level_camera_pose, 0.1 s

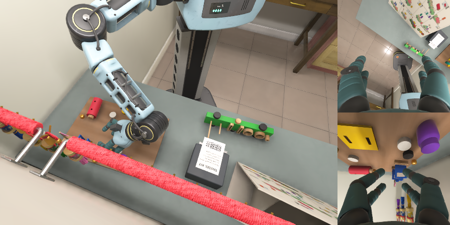R -194 597 247, -74 66 11, -12 3 -99, 35, tips 19 -26 132, 19 26 131, -19 26 131, -19 -26 131. L 522 201 285, 0 100 0, -97 0 -24, 112, tips 19 66 131, 19 -66 131, -19 -66 131, -19 66 131. Base. Camera 1463, 2 86 51, 100 -3 0
R452649312426566511488503401035t500500500i500500500m500500500r500500500 L630550321500600500403500476112t500500500i500500500m500500500r500500500 B500500500

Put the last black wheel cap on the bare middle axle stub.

R446651304424564511486501401036
